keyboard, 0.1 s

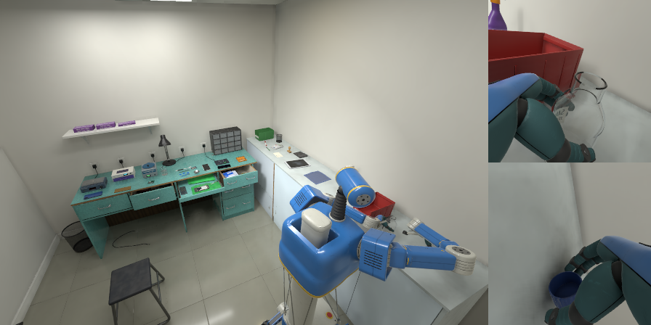R 1112 1119 868, 24 79 -56, 92 0 39, 59, tips 15 10 124, 21 83 125, 4 84 125. L 929 1081 1054, 80 57 -17, -21 1 -98, 61, tips 16 -9 125, 21 -84 126, 5 -85 125. Base. Camera 2043, -2 47 88, 100 4 0

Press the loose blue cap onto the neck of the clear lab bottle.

R> s1 i4 j1 L> x15
